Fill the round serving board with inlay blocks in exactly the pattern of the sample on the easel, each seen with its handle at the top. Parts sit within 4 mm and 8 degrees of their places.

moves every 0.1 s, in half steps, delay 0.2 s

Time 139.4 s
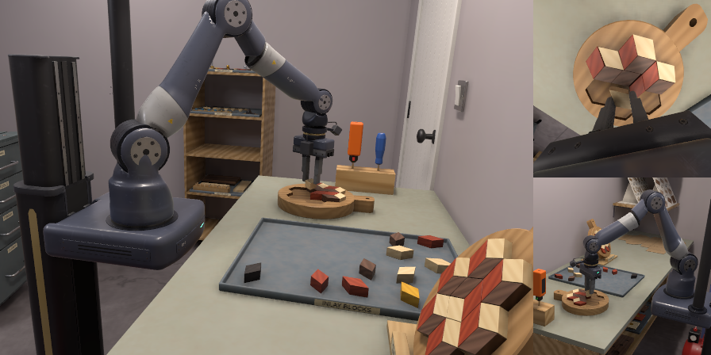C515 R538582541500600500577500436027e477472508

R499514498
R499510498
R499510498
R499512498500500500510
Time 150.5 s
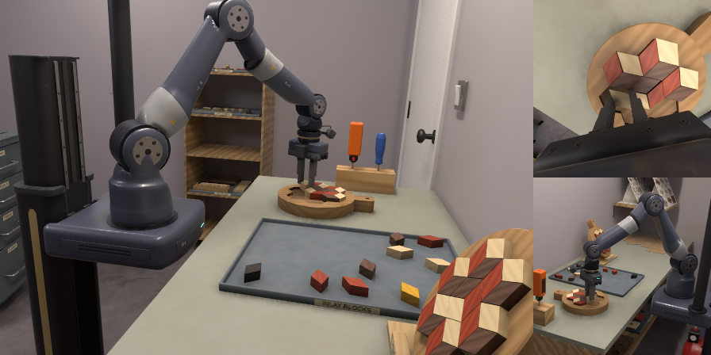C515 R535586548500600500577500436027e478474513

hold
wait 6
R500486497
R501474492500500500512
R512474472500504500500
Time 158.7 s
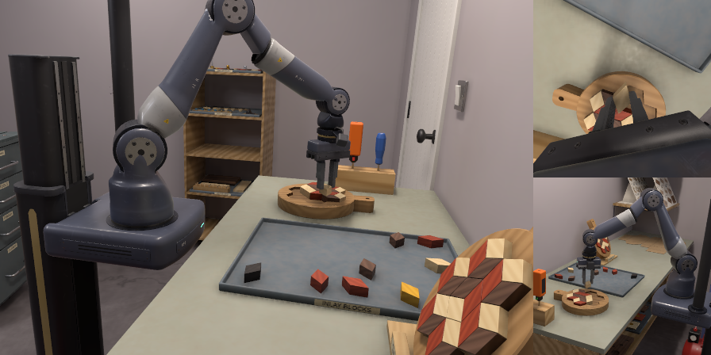C515 R544579522500600500410500456027e479471500

R495506506500510500500
hold
hold
hold
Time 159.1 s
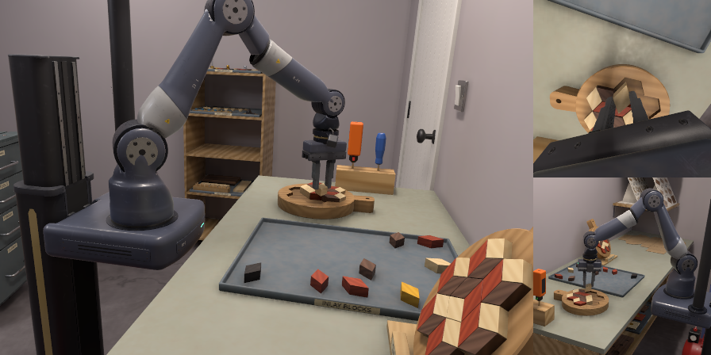C515 R543581525500600500406500465027e479471501

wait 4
R498498497
hold
hold
hold
R499504498
R499510498
R499514498
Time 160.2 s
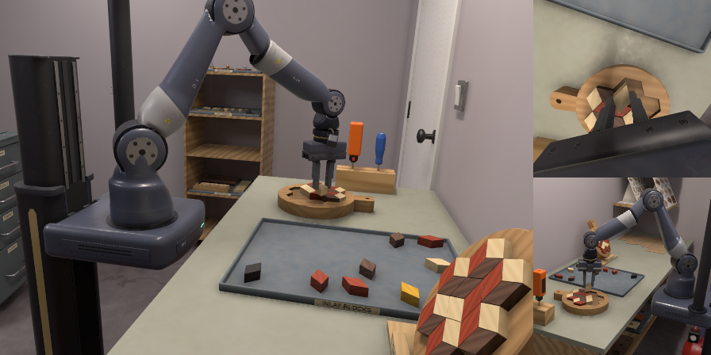C515 R543580525500600500406500465027e479471501

R499516498
R499514498
R499510498
R499510498
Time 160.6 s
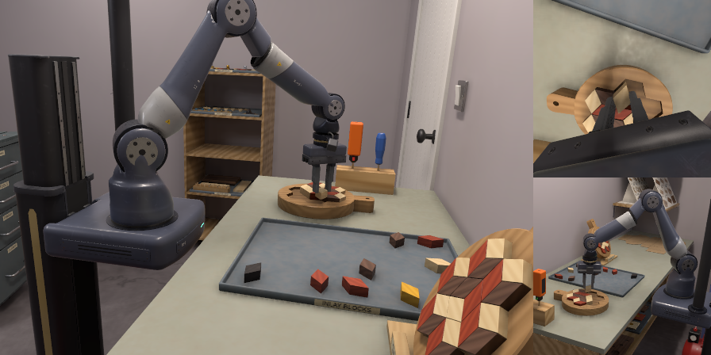C515 R543584525500600500406500465027e480472501

R499512498500500500510
R499508498500500500504
hold
hold
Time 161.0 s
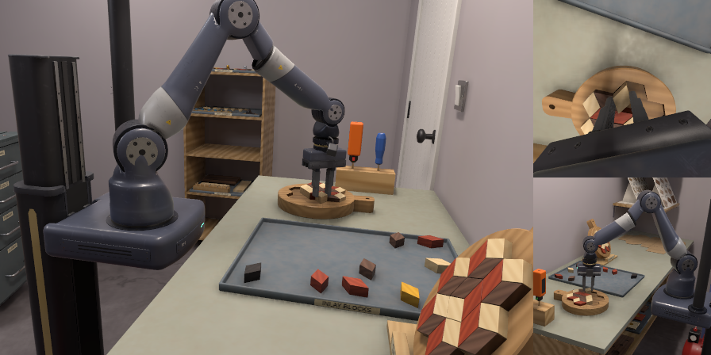C515 R543587525500600500406500465036e482473502

hold
hold
R499486498
R503474493500500500512
R519474479500496500500
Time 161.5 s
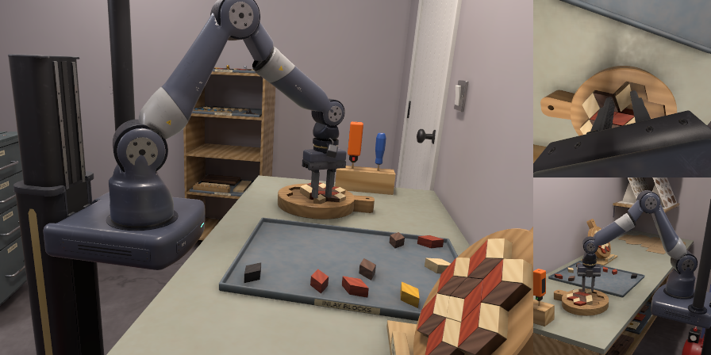C515 R543587525500600500406500465031e482473502

R541482461500492500500
R559490445499488498500
R570494437499486498500
R576496431499484498500
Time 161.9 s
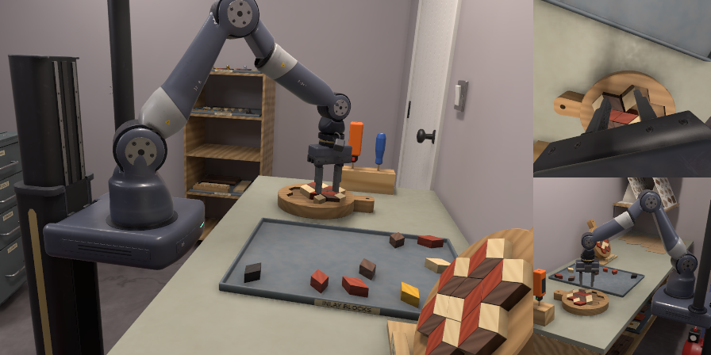C515 R549582519500600500408500461043e484474498

R577498430498484497500
R577498430498484497500
R579498428498484497500
R576498428498484497500
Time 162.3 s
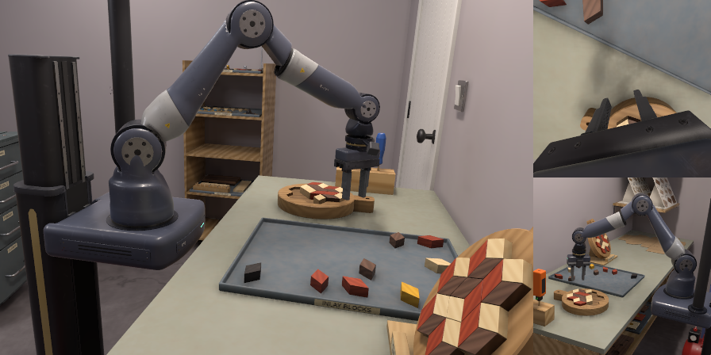C515 R566582504501600498413500450043e494481492

R576500428496484498500
R577502430496486498500
R575506433498486497500
R567510439498484497500
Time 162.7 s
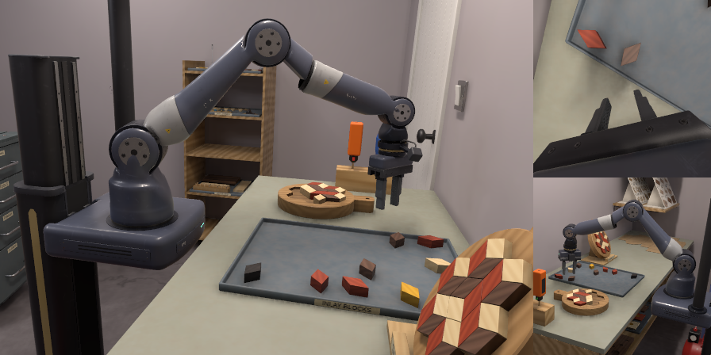C515 R581582490502600497419500441043e502489487

R556514447499484498500
R541518461499486498500
R529520472498488497500
R517516486498492497500
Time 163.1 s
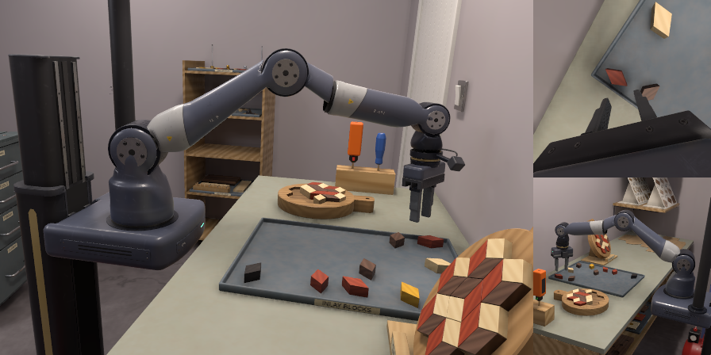C515 R597585475503600496427500431043e513507480

R505512494
hold
hold
hold
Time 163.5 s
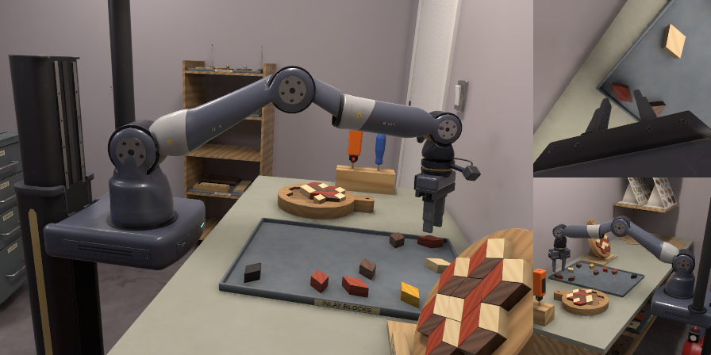C515 R600588473505600495431500428043e515511479

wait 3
R499514498500498500500
R498530497
R498530497
R499518498
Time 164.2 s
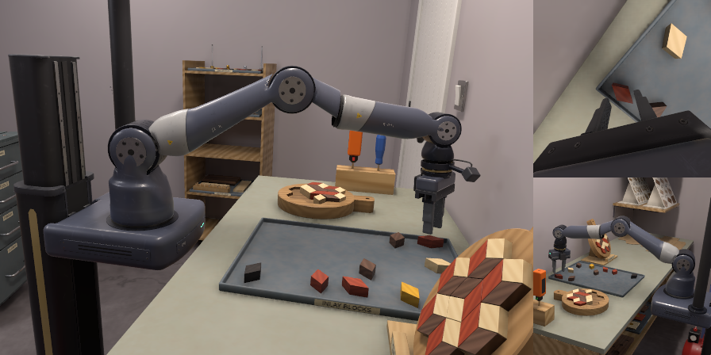C515 R600589473505600495431500428043e515511479

R497508500
R497502500
hold
R499498498500500500460
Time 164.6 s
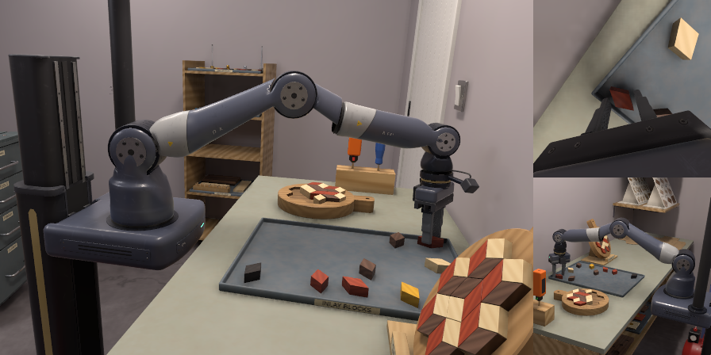C515 R600595472505600495431500427043e516513479

R499498498500500500460
R497498500500500500460
R497498500502500499466
hold
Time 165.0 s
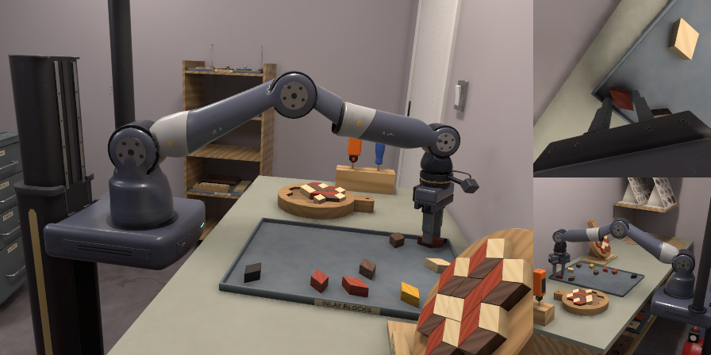C515 R600595472505600495431500427029e516513479

R499498498500500500500
R497498500
R497498500
hold
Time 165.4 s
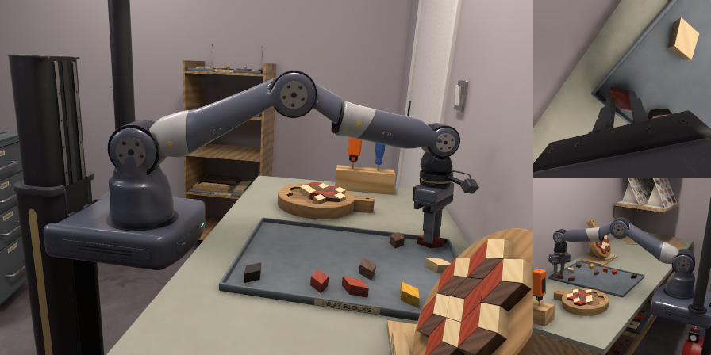C515 R600595472505600495431500427027e516513479

hold
R497484500
R497468500
R494450502500496500500
